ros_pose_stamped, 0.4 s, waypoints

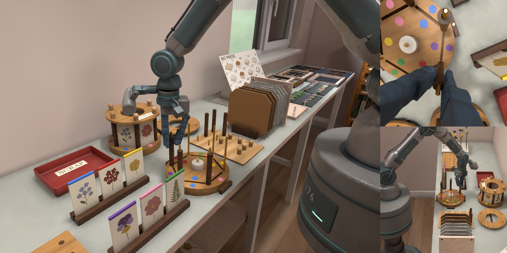R 548 -202 114, 1 0 -100, 99 10 1, 15. Base. Camera 530 488 496, -6 -90 -43, -100 6 2
pose: {position: {x: 0.5479, y: -0.2021, z: 0.1137}, orientation: {x: 0.670, y: 0.742, z: 0.001, w: 0.004}}
gripper: {position: 0.0146}
base: {forward: 0.0000, left: 0.0000, turn_left: 0.000}

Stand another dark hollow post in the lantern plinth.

pose: {position: {x: 0.5481, y: -0.2024, z: 0.1132}, orientation: {x: 0.670, y: 0.742, z: 0.001, w: 0.004}}
gripper: {position: 0.0267}
